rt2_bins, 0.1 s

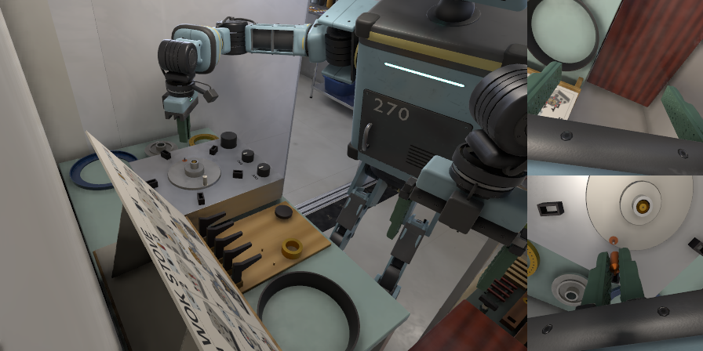R 446 -449 974, 0 1 -100, 85 53 0, 10. L 520 192 1099, 0 0 -100, 0 100 0, 110. Base. Camera 912 192 1426, -64 -50 -59, -66 75 8

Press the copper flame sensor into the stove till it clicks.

0 128 127 119 128 128 128 254 128 128 128 128 128 128 0 128 128 128
